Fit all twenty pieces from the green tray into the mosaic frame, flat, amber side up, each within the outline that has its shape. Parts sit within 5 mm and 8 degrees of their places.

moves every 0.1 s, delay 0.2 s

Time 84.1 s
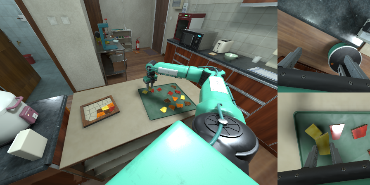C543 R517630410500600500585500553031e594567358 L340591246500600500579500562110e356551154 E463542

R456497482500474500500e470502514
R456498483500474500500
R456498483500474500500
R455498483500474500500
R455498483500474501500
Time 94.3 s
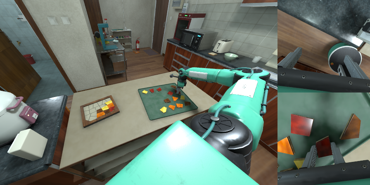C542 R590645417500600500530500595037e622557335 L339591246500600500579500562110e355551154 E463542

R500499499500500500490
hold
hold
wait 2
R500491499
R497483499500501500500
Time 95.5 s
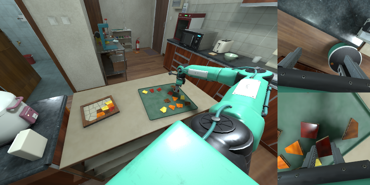C542 R580636415500600500542500591037e622556335 L339591246500600500579500562110e355551154 E462542

R451493486500519500500
R451494486500519501500
R451494485500519501500e485505517
R451494486500519500500e482504519
R450495486500519500500
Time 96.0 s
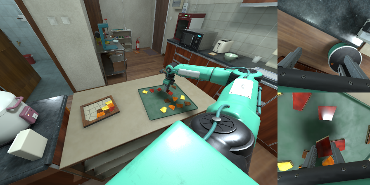C543 R554633407500600500571500571037e617560341 L339591246500600500579500562110e355551154 E463542

R450496486500519501500
R451496486500519501500
R451497486501519500500
R451497486501519500500
R451497485500519501500
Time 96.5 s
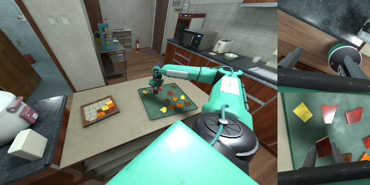C543 R527630400500600500591500542037e604564351 L340591246500600500579500562110e355551154 E463542

R451497486500519501500
R451498486500519500500e463507520
R451498486500519500500e461506519
R451498486500519501500e460507517
R451498486500519501500
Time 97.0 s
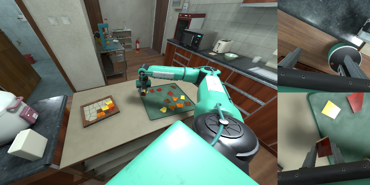C543 R501629392500600500600500508037e587568361 L340591245500600500579500562110e356551154 E462542

R452499486500519501500
R452499487500519500500
R452500486500519500500
R451500486501519501500
R451500486501519501500
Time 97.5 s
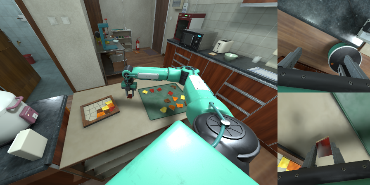C543 R475629385500600499596499472037e564572368 L340591245500600500579500562110e356551154 E462542

R451501486500519500500
R452502486500519500500e450503501
R452502486500519501500
R452503487500519501500
R454505487500518501500
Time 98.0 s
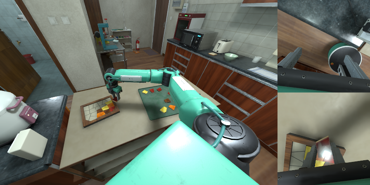C543 R448630377500600500580499441037e539574369 L340591245500600500579500562110e356551154 E463542

R460508489501516501500
R468509491501512501500
R482510494500507500500
R494510497500503500500
R500506500
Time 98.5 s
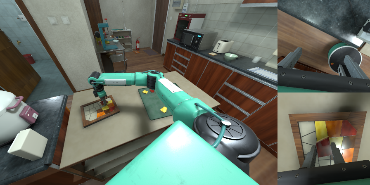C542 R427634372500600500561500421037e520578365 L340591245500600500579500562110e356551154 E462542

hold
R501499500
hold
hold
hold
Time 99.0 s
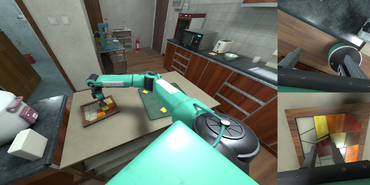C542 R426637371500600500560500420037e519579364 L340591245500600500579500562110e356551154 E463542

R503499500
R504499500
hold
hold
hold
R500501500
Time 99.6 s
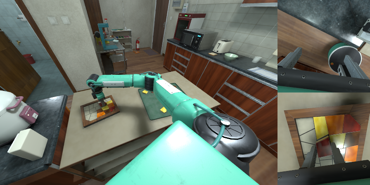C542 R426637371500600500560500420037e520579365 L340591245500600500579500562110e356551154 E462542

R500503500
R501505499
R502505499
R503504499
R504504500
R504503500
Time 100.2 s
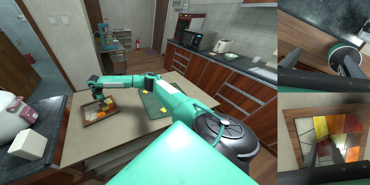C542 R426639371500600500560500420037e520580364 L340591245500600500579500562110e356551154 E463542

R502502500
hold
hold
hold
R502499499500500500510
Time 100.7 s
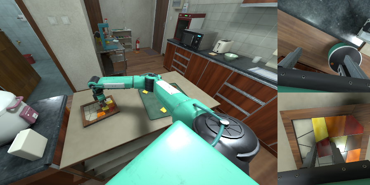C542 R427641371500600500560500420037e520581364 L340591245500600500579500562110e356551154 E463542

R502499499500500500507
hold
R501499500
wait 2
R503492500500500500514
R508485500
R525484501500497500500
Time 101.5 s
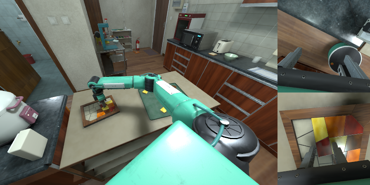C542 R427640371500600500560500420047e520580364 L340591245500600500579500562110e356551154 E462542

R542487502500494501500
R554490503500493501500
R557493503500493500500
R557495502500493499500
R557496502499493499500
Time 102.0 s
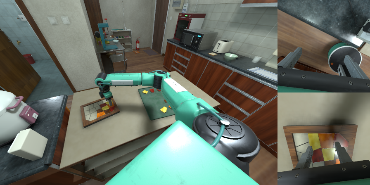C543 R445634372499600500566501425058e542577368 L340591245500600500579500562110e356551154 E463542

R558497502499493499500
R558497503500493500500e552489494
R557497503500492500500e551488491
R557497502499492500500
R557499502499493499500
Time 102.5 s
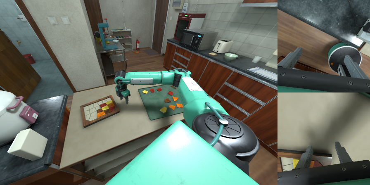C543 R475632374500600501575501434058e571573366 L340591245500600500579500562110e356551154 E463542

R557499502500493499500
R557499502500493500500
R557498502500493500500
R556498503500493500500
R556499503500493499500
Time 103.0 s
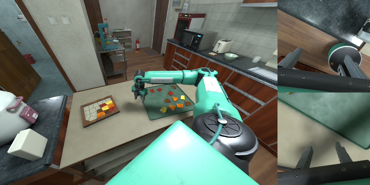C543 R505632376499600500584500445058e599567355 L340591245500600500579500562110e356551154 E463542

R556500502500492499500
R557500502499492499500
R556500502499493500500
R556500502500493500500
R556501502500493500500
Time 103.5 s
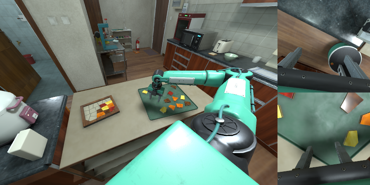C542 R535632378500600500590500457058e620558338 L340591246500600500579500562110e355551154 E463542

R556501502500493499500
R556501502500493499500e522486467
R556502502500493500500e519487467
R556502502500493500500
R556503502500493499500
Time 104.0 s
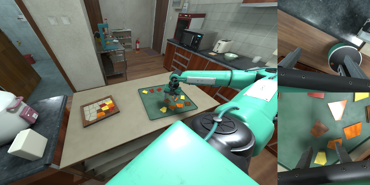C542 R565633380500600500595500470058e633549319 L339592246500600500579500562110e355551154 E463542

R555504503500492500500
R554506502500493500500
R547507501500494500500e506495484
R536508501500495499500
R522509501
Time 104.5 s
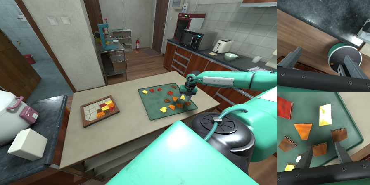C542 R594636382500600500598500482058e638543307 L339591246500600500579500562110e355551155 E463542

R509509500500499500500
R502505499
hold
hold
hold
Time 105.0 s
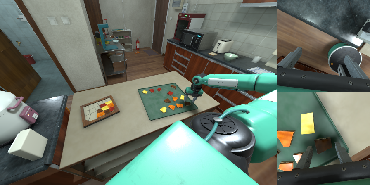C542 R602640382500600500599500486058e638543307 L339592246500600500579500562110e355551155 E463542

hold
hold
R499499499
hold
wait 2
R500503499
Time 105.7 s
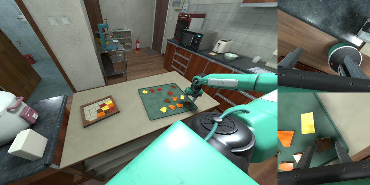C542 R602640382500600500599500486058e638543307 L339592246500600500579500562110e355551155 E463542

R500506499
R500509499
R500510499
R500508499
R500505499
hold
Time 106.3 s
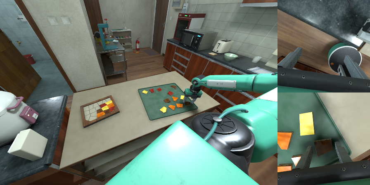C542 R602644382500600500599500486058e637544309 L339592246500600500579500562110e355551155 E463542

hold
hold
R500499499500500500460
R500499499500500500460
R500499499500500500460
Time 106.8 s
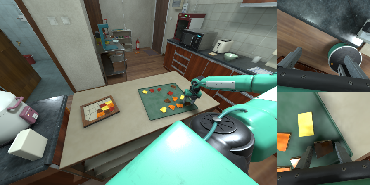C542 R601645382500600500599500486046e637544309 L339592246500600500579500562110e355551155 E463542

R501499499501500500490
R501499499501500500490
R500499499500500500490
hold
hold
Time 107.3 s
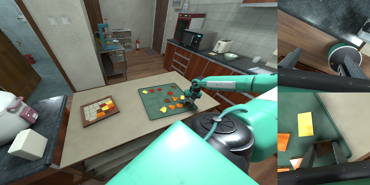C542 R602645382500600500599500486046e637544309 L339592246500600500579500562110e355551155 E463542

hold
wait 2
R501491499
R498483499
R482479500500502500500
R466479501500505500500e498506507
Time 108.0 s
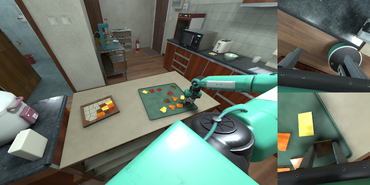C542 R602643382500600500599500486046e637543308 L339592246500600500579500562110e355551154 E463542

R454483501500507500500e494510516
R448488502500508500500e491511523
R446492502500508500500e490513525
R446492502501508500500
R446494501500508500500
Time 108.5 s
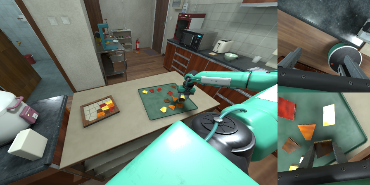C542 R580635383500600500597500475046e634547316 L339592246500600500579500562110e355551155 E463542

R446494501500508501500
R446495502500508501500
R445495502500508501500
R446496502500508500500
R446496502500508500500
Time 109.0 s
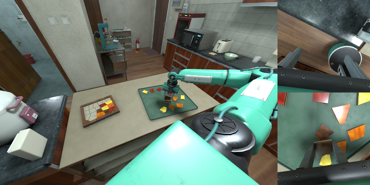C542 R551631384500600500592500461046e624555333 L339591246500600500579500562110e355551155 E463542

R446496502501508500500e465515535
R446497501501508500500e463514533
R446497502501508501500e459513532
R446498501500508501500
R446498502500508501500
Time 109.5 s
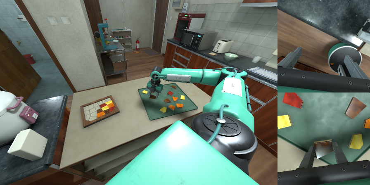C542 R521630385500600500585500448046e605564351 L340591246500600500579500562110e355551154 E463542

R446498502500508500500
R446499502500508500500
R446499502501508500500
R446499502501508501500
R446499502500508501500e447505515
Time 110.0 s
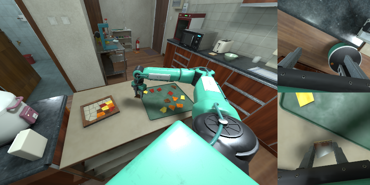C543 R492629386500600499576499435046e580571364 L340591246500600500579500562110e356551154 E463542

R446500502500508501500
R446501502501508501500
R446502502501508500500
R447502502501508500500
R447504502500508501500
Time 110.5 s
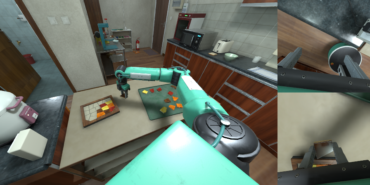C543 R463630387500600500566500425046e551574369 L340591245500600500579500562110e356551154 E463542

R449506502500508501500
R456508502501507501500
R466510501501505501500
R482511501
R494510500500501500500
